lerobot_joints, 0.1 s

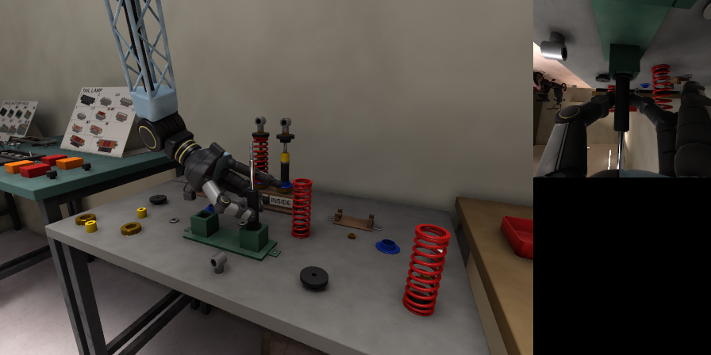R joints -17 52 4 107 -60 67 71, 641 -8 100, -2 -82 -57, 100 -3 2, 17, tips 0 -21 175, 30 107 171, 0 19 177, -30 107 171. Torso joints 509. Camera 141 -244 343, 89 35 -30, 37 -93 0
{"j1.pos": -17.3, "j2.pos": 51.9, "j3.pos": 4.0, "j4.pos": 107.2, "j5.pos": -59.9, "j6.pos": 67.1, "j7.pos": 71.5, "grip.pos": 11, "thumb_x.pos": 0.0, "thumb_y.pos": -21.3, "thumb_z.pos": 175.0, "index_x.pos": 30.3, "index_y.pos": 107.0, "index_z.pos": 171.0, "middle_x.pos": 0.0, "middle_y.pos": 18.9, "middle_z.pos": 176.8, "ring_x.pos": -30.3, "ring_y.pos": 107.0, "ring_z.pos": 171.0, "t1.pos": 509.0}

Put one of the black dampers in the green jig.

{"j1.pos": -17.5, "j2.pos": 51.8, "j3.pos": 3.9, "j4.pos": 107.6, "j5.pos": -60.5, "j6.pos": 66.7, "j7.pos": 71.5, "grip.pos": 1, "thumb_x.pos": 0.0, "thumb_y.pos": -12.3, "thumb_z.pos": 171.5, "index_x.pos": 30.3, "index_y.pos": 108.4, "index_z.pos": 170.6, "middle_x.pos": 0.0, "middle_y.pos": 5.4, "middle_z.pos": 171.3, "ring_x.pos": -30.3, "ring_y.pos": 108.4, "ring_z.pos": 170.6, "t1.pos": 509.0}
